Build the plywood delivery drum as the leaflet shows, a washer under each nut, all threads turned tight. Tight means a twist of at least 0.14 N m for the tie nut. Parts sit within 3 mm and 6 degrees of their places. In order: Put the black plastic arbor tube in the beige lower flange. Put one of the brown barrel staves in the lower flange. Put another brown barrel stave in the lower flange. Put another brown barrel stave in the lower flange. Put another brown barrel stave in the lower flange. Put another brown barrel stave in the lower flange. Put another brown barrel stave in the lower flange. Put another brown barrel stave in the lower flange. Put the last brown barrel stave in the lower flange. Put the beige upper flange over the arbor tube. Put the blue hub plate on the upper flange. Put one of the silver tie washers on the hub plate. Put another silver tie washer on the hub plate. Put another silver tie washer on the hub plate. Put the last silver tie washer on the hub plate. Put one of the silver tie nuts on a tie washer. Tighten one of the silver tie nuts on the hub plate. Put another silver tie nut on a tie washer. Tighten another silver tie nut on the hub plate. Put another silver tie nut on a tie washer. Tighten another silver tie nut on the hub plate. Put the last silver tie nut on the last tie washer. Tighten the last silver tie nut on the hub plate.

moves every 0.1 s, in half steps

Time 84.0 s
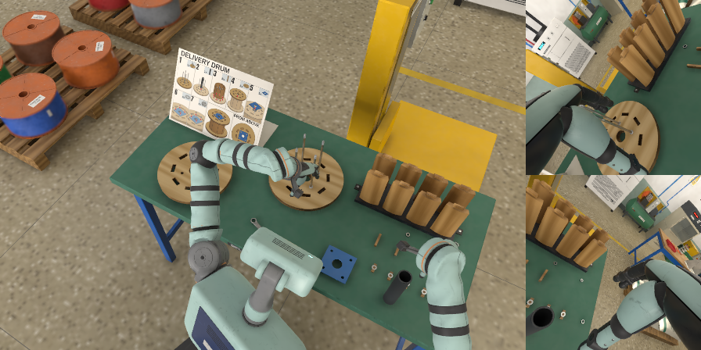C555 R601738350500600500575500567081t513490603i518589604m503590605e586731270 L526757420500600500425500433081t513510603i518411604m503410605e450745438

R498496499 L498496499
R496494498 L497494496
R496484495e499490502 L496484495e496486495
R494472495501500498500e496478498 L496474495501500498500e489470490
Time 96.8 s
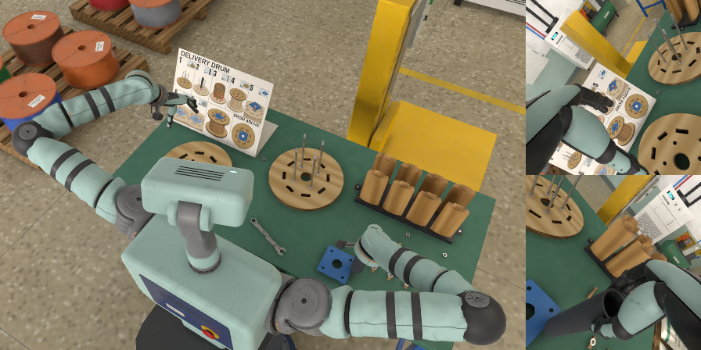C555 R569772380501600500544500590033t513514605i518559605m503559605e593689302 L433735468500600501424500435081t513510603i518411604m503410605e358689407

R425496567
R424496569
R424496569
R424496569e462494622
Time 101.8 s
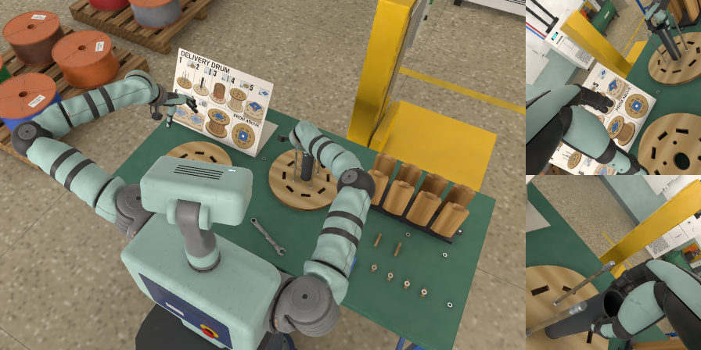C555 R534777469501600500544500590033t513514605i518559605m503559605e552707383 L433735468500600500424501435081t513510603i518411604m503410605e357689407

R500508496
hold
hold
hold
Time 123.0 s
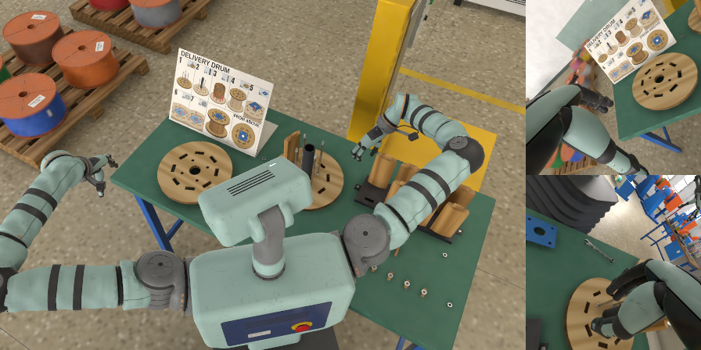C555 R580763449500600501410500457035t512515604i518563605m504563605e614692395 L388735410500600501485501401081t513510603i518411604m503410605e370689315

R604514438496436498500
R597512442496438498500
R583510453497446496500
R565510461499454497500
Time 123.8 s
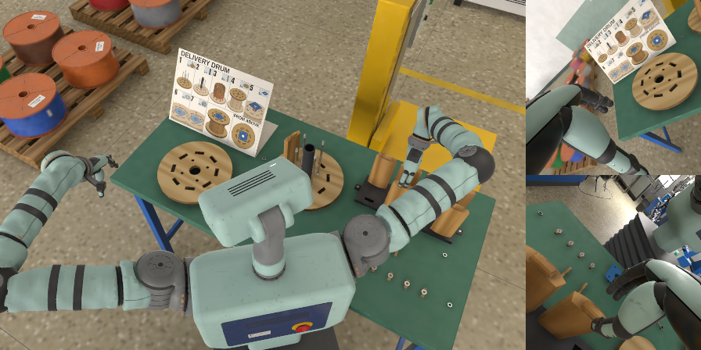C555 R608769433500600500451500413035t512515604i518563605m504563605e618693390 L388735410500600501485501401081t513510603i518411604m503410605e370689315

hold
R499498497
hold
R499506497
R496522498
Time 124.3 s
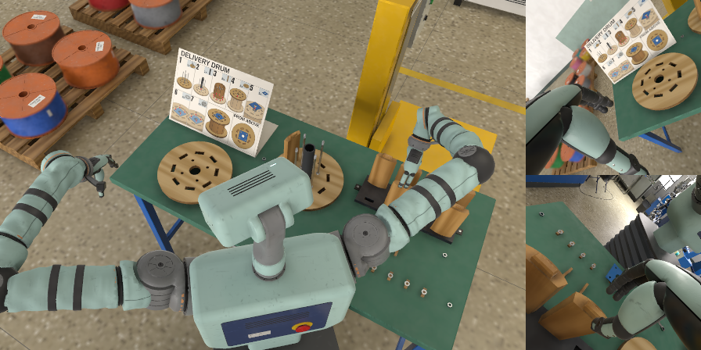C555 R608770433500600500451500413035t512515604i518563605m504563605e618694390 L388735410500600501485501401081t513510603i518411604m503410605e370689315

R496532500
R496532500
R498528499
R501526498
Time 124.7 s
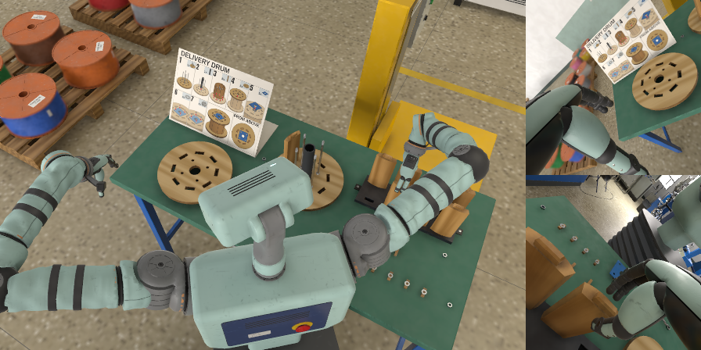C555 R607777433500600500451500413035t512515604i518563605m504563605e616697393 L388735410500600501485501401081t513510603i518411604m503410605e370689315

R500518496
R500506496
hold
hold
Rt500506500i500495500m500495500
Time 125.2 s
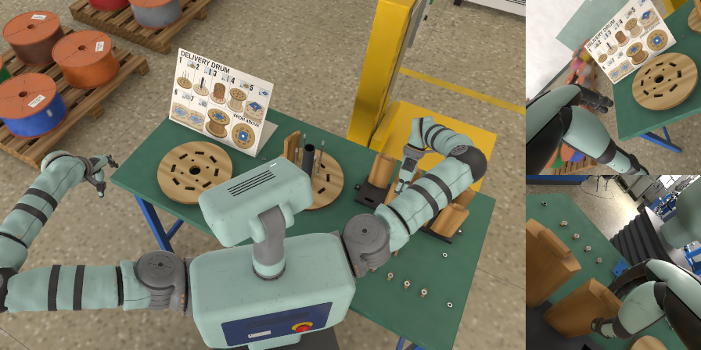C555 R607780433500600500451500413035t512515604i518563605m504563605e616698394 L388735410500600501485501401081t513510603i518411604m503410605e370689315

Rt500512500i500490500m500490500
Rt500512500i500489500m500489500
Rt500501500i500498500m500499500
Rt501507498i500497499m500499500
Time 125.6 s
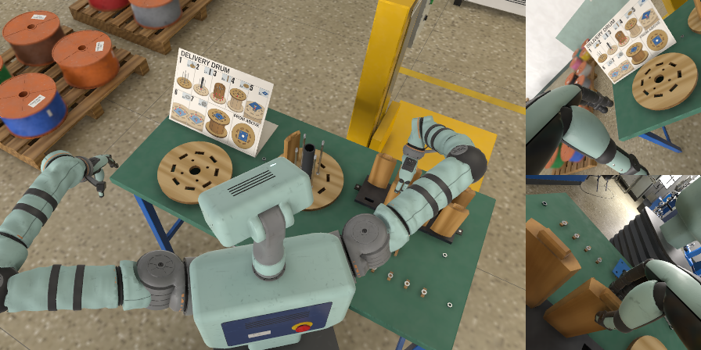C555 R607780433500600500451500413018t512524605i518554605m504554605e616698394 L388735410500600501485501401081t513510603i518411604m503410605e370689315

Rt502515495i499492497m500498498
Rt502519493i499489496m500495498
Ri499488496m500495498
R501494498i500487496m500494498
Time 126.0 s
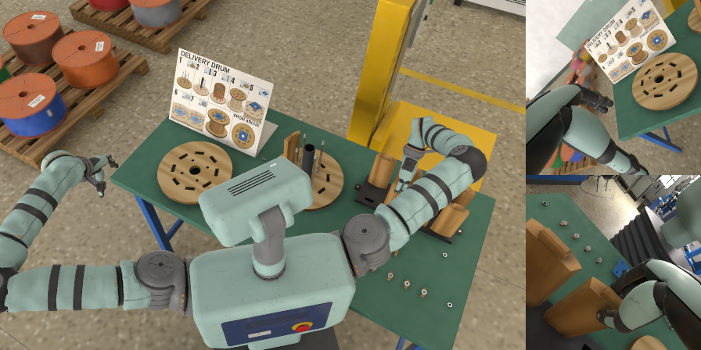C555 R607780433500600500451500413015t513527603i517555605m504554604e616698394 L388735410500600501485501401081t513510603i518411604m503410605e370689315

R501486498
R499480497
R499476497
R499474497
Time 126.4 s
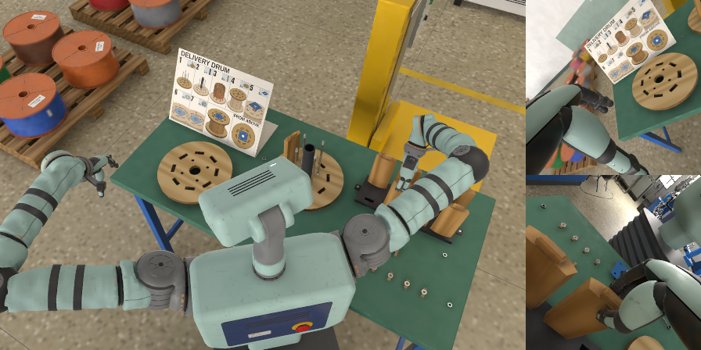C555 R607777433500600500451500413015t513527603i518554605m503554604e617697393 L388735410500600501485501401081t513510603i518411604m503410605e370689315

R498478499
R501486498
R501492498
hold
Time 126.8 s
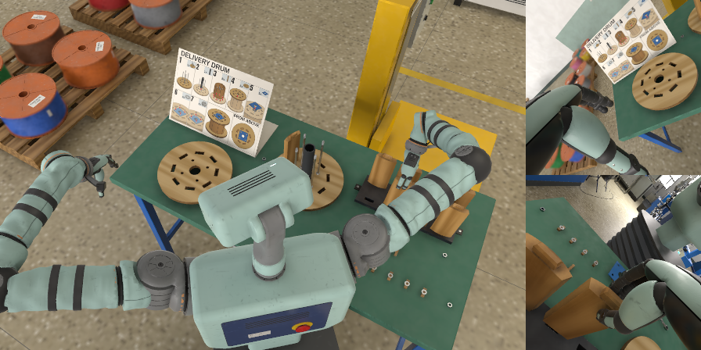C555 R607774433500600500451500413015t513527603i518554605m503554604e617696392 L388735410500600501485501401081t513510603i518411604m503410605e370689315

hold
hold
hold
R497496496
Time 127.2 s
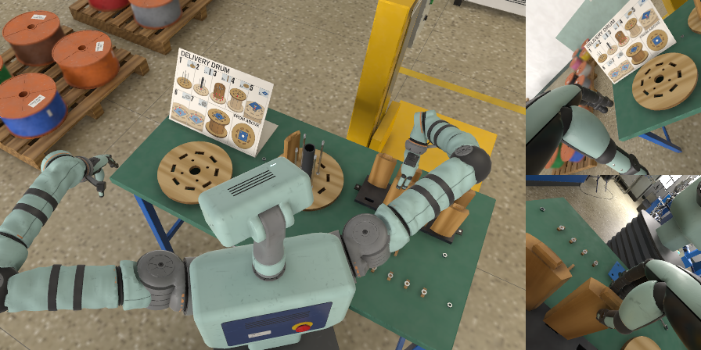C555 R607774433500600500451500413015t513527603i518554605m503554604e617696392 L388735410500600501485501401081t513510603i518411604m503410605e370689315

hold
hold
hold
R479498510500474500500
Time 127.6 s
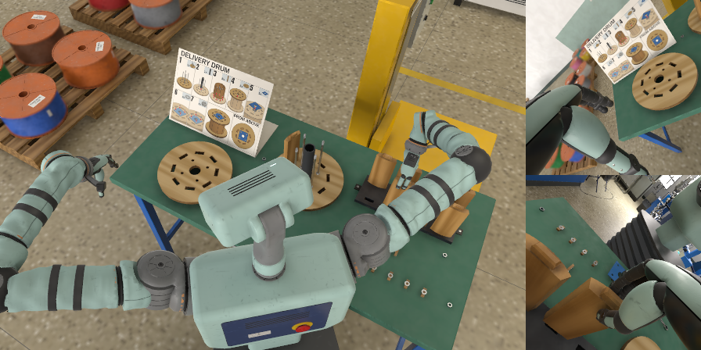C555 R607774433500600500451500413015t513527603i518554605m503554604e617695392 L388735410500600501485501401081t513510603i518411604m503410605e370689315

R459498524500446500500
R447496533500438500500
R441496535500438500500
R441496535501436498500
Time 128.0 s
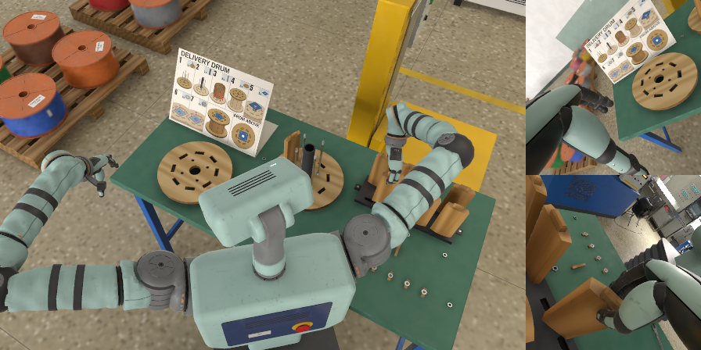C555 R598774439500600500487500401015t513527603i518554605m503554604e608695403 L388735410500600500485500401081t513510603i518411604m503410605e370689315

R444496534501434498500
R448494536500432500500
R449496539500432500500
R449496542502432501500
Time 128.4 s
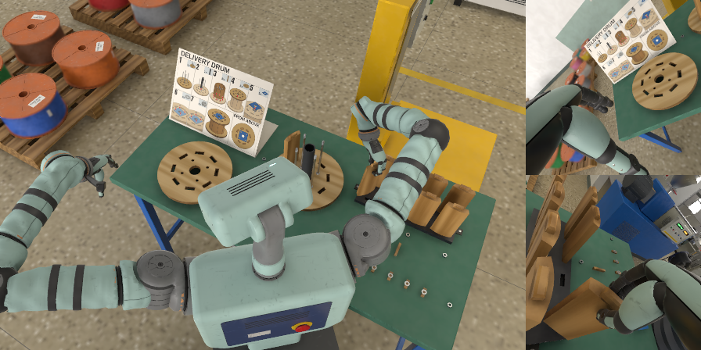C555 R584774449500600499544499410015t513527603i518554605m503554604e596693413 L388735410500600501485501401081t513510603i518411604m503410605e370689314

R453496543502432501500
R457498545500432500500
R458498546500432500500
R462496548502432501500
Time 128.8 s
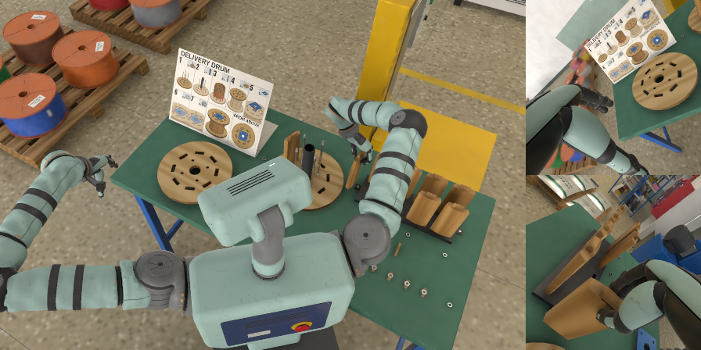C555 R574774459500600499584499445015t513527603i518554605m503554604e584692418 L388735410500600501485500401081t513510603i518411604m503410605e370689314

R464496549502434501500
R464496549502432501500
R464496549502432501500
R465496550502432501500
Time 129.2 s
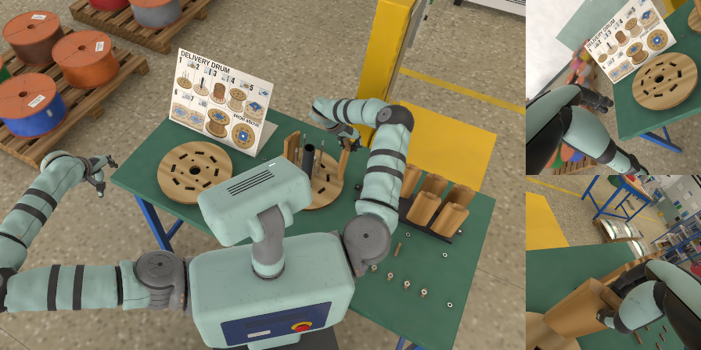C555 R565774471501600499600499495015t513527603i518554605m503554604e577691421 L388735410500600501485501401081t513510603i518411604m503410605e370689314

R466498548502432501500
R466498545504432502500
R463496542503432504500t501516495
R462496539501432503500
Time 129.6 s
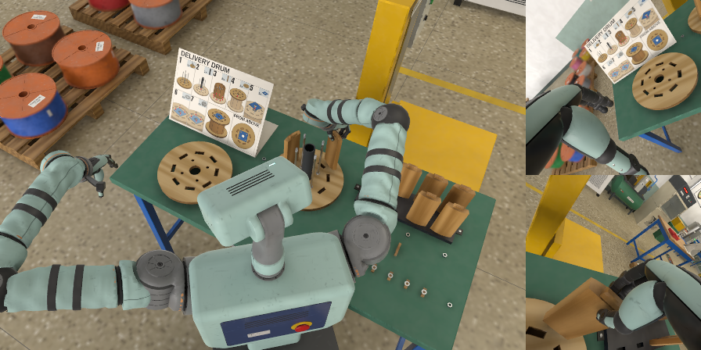C555 R557774482501600499589500546015t512527604i518554605m503554604e575691421 L388735410500600501485501401081t513510603i518411604m503410605e370689314

R462498534502432501500
R460500529502432501500
R456500525501432503500
R454500519501434503500
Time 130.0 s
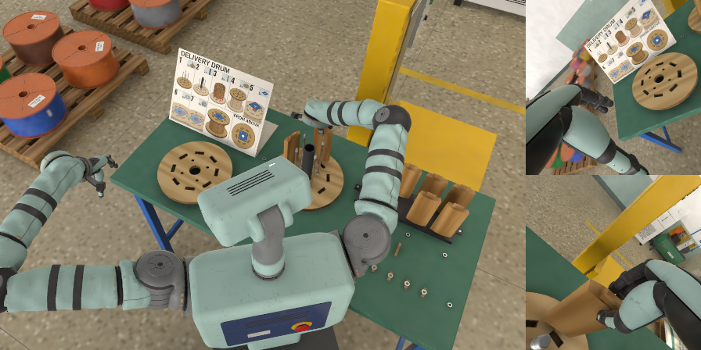C555 R547775489502600499553500585015t512526604i518553605m503554604e577692421 L388735410500600501485501401081t513510603i518411604m503410605e370689314

R454500515501436503500
R458500512500440504500
R469500509500450504500
R485498503503472504500
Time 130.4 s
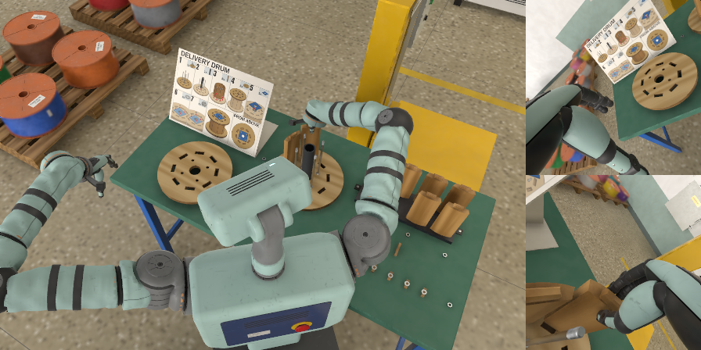C555 R537775492501600499511500599015t512526604i518553605m503554604e579694421 L388735410500600501485501401081t513510603i518411604m503410605e370689314

R498496499501492503500
hold
hold
hold
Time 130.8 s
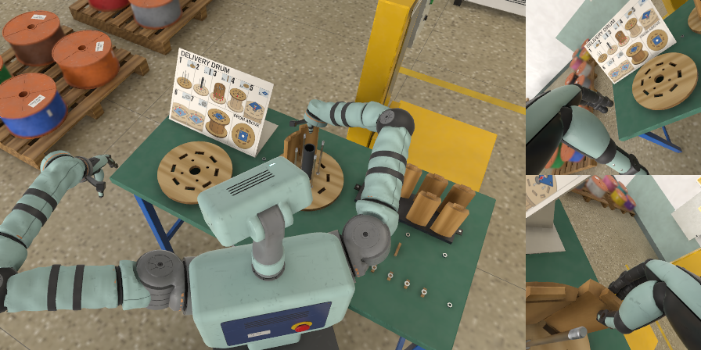C555 R536775492501600500507500600015t512526604i518553605m503554604e579694421 L388735410500600501485501401081t513510603i518411604m503410605e370689314

hold
R503498499
R505498498
hold
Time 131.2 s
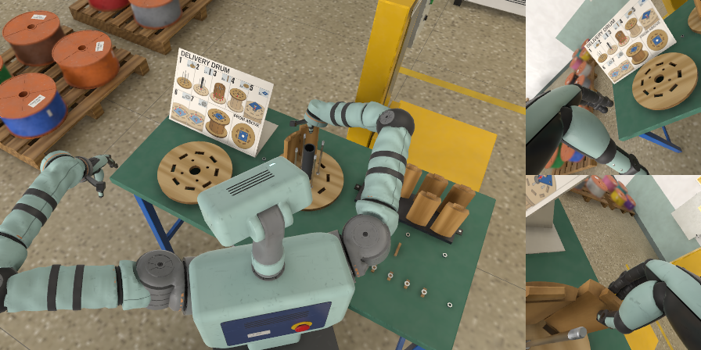C555 R537776492500600500507500600015t512526604i518553605m503554604e579695421 L388735410500600501485501401081t513510603i518411604m503410605e370689314

Rt503517494
hold
R501496498
R501496494501502503500
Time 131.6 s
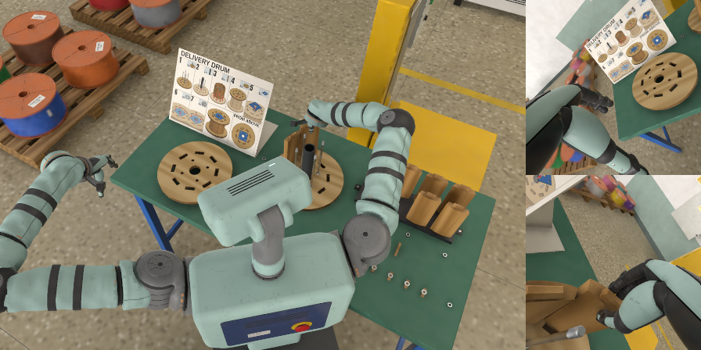C555 R537776492500600500507500600015t512526604i518553605m503554604e579695421 L388735410500600501485501401081t513510603i518411604m503410605e370689314

R502498487500508504500
R501500485500510504500
R501502489501506503500
R502502492
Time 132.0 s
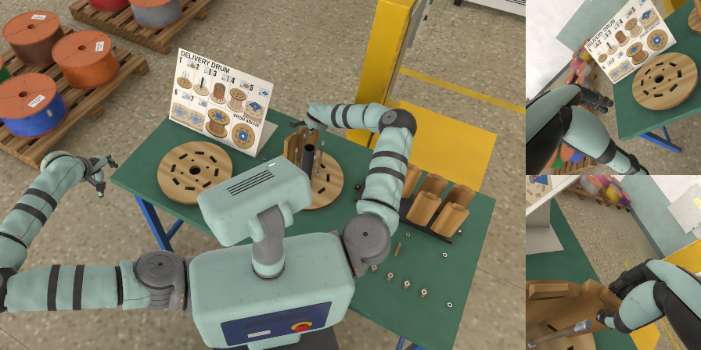C555 R537776490497600500512500599015t512526604i518553605m503554604e580694421 L388735410500600501485501401081t513510603i518411604m503410605e370689314

R502500496500502500500
hold
R501496498
hold
hold
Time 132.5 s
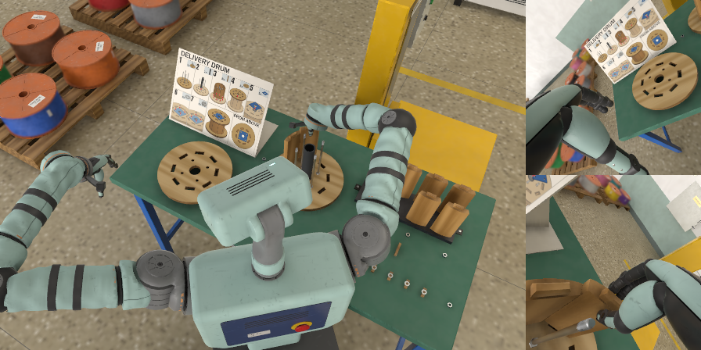C555 R537777490497600500513500599015t512526604i518553605m503554604e580695421 L388735410500600501485501401081t513510603i518411604m503410605e370689314

R502502496
R504508497500498500500
R504512497
R502514496
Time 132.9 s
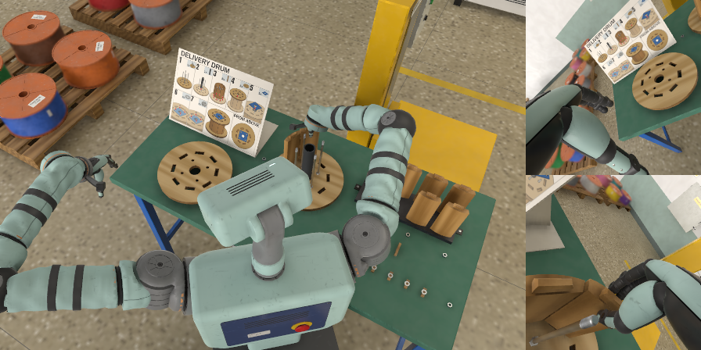C555 R537779490498600500512500599015t512526604i518553605m503554604e580696421 L388735410500600501485501401081t513510603i518411604m503410605e370689314

hold
hold
hold
hold
R501498498t503513496i499490497m500497499
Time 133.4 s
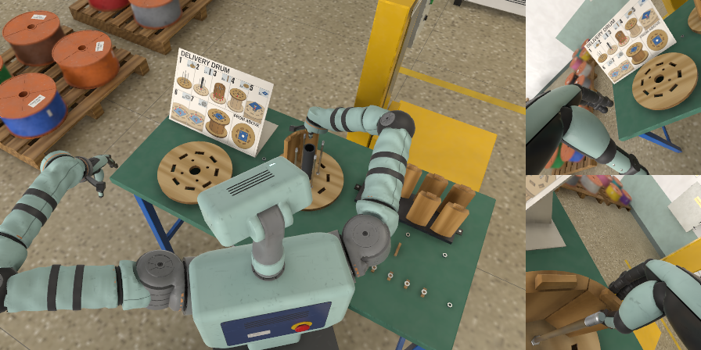C555 R537780490498600500513500599015t512526604i518553605m503554604e580697421 L388735410500600501485501401081t513510603i518411604m503410605e370689314

Rt501504499i500497499m500499500
Rt500499500i500501500m500501500
Rt500499500i500501500m500501500
Rt500499500i500502500m500502500
Rt500498500i500502500m500503500
Rt500497500i500504500m500504500
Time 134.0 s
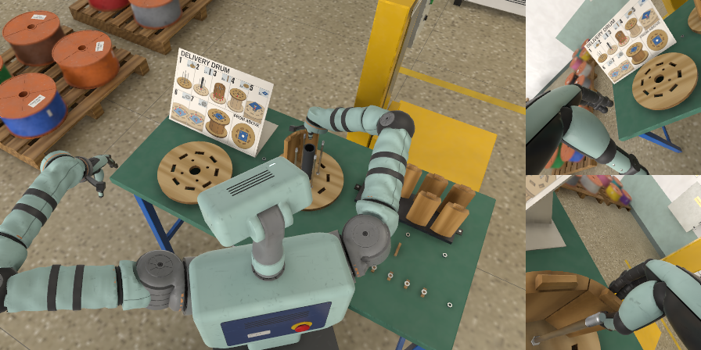C555 R537780490498600500513500599020t512524604i518556605m503556605e580697421 L388735410500600501485501401081t513510603i518411604m503410605e370689314

Ri500503500m500502500
Rt500497500m500501500
Rt501497500m500501500
hold
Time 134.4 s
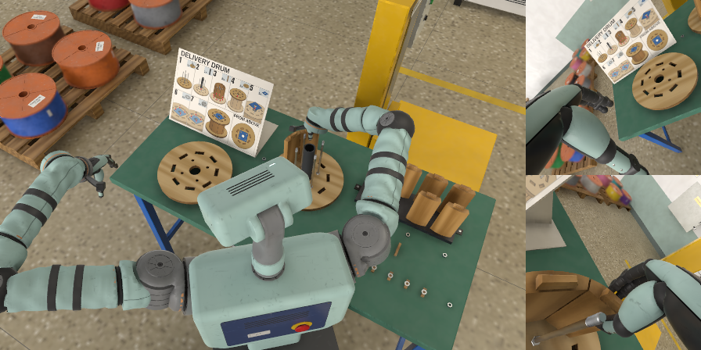C555 R537780490498600500513500599026t512521604i518559605m503559605e580697421 L388735410500600501485501401081t513510603i518411604m503410605e370689314

R504496497
hold
Ri500501500
R501492498
